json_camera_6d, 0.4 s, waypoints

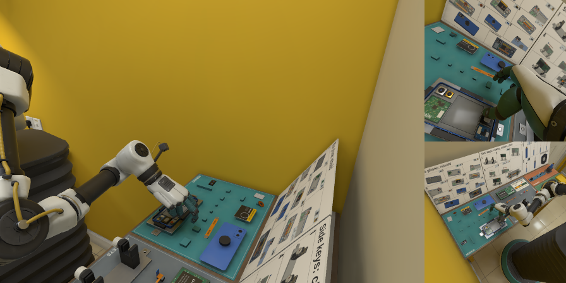R -93 216 711, 12 86 49, 88 13 -46, 72, tips 15 5 125, 24 91 125, 6 92 125, -10 40 66, -22 39 60. Base. Camera 521, 1 -93 -37
{"arm": {"position": [-0.093, 0.216, 0.711], "rotation": [0.459, -0.490, 0.741, 0.880, 0.134, -0.456], "gripper": 0.072, "thumb": [0.015, 0.005, 0.125], "index": [0.024, 0.091, 0.125], "middle": [0.006, 0.092, 0.125], "ring": [-0.010, 0.040, 0.066], "little": [-0.022, 0.039, 0.060]}, "base": [0.000, 0.000, 0.000]}

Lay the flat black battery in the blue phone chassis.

{"arm": {"position": [0.013, 0.205, 0.733], "rotation": [0.476, -0.398, 0.784, 0.878, 0.163, -0.450], "gripper": 0.048, "thumb": [0.015, 0.016, 0.125], "index": [0.024, 0.078, 0.125], "middle": [0.006, 0.079, 0.125], "ring": [-0.010, 0.040, 0.065], "little": [-0.021, 0.039, 0.059]}, "base": [0.000, 0.000, 0.000]}
